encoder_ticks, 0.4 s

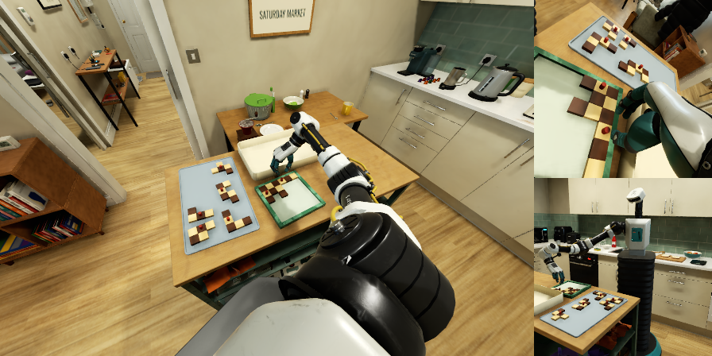R joints 25 54 67 86 -96 -77, 416 -513 96, -3 4 -100, 43 90 2, 26, tips 15 27 124, 24 67 126, 7 68 126, -10 40 66, -21 39 60. Torso joints 445. Base. Head -44 47. Camera 49 -62 668, 49 -47 -73, -70 -72 0
2334,2662,2807,3032,958,1173,26,15,27,124,24,67,126,7,68,126,-10,40,66,-21,39,60,445,0,0,2048,1546,2581

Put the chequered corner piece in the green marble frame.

2225,2664,3014,3060,1028,1293,26,15,27,124,24,68,126,7,68,125,-10,40,66,-21,39,60,445,0,0,2048,1546,2581
